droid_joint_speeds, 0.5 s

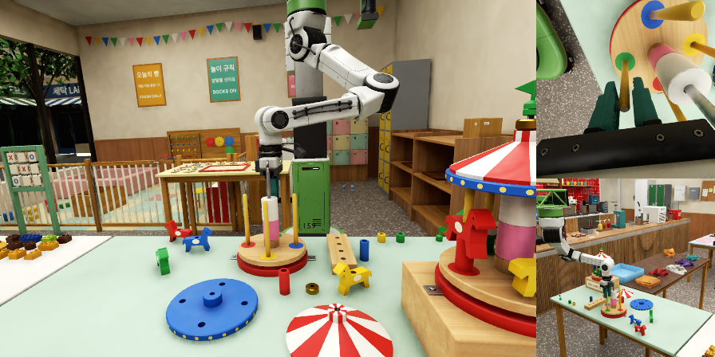R joints -47 59 109 106 -55 -83 28, 666 -108 161, 0 0 -100, 100 -8 0, 22. Torso joints 608. Base. Camera 1475 7 382, -97 -15 -20, -15 99 -5

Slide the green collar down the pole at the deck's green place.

[-0.24, 0.17, 0.00, 0.25, -0.07, -0.15, -0.03, 0.77, 0.000, 0.000, 0.000, 0.000]
